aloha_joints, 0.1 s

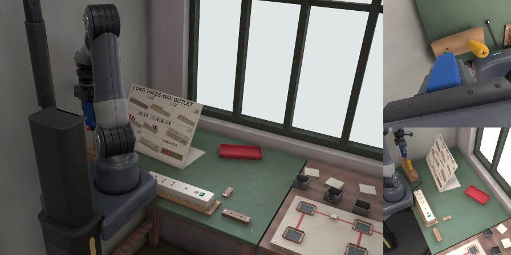R joints -57 12 108 0 60 53, 239 272 226, 0 0 -100, 7 -100 0, 42. Torso joints 576. Base. Camera -794 -747 882, 78 43 -45, 49 -87 3
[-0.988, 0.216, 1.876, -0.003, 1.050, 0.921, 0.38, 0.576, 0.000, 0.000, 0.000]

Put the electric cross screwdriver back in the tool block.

[-0.989, 0.249, 1.903, -0.003, 0.989, 0.922, 0.30, 0.576, 0.000, 0.000, 0.000]
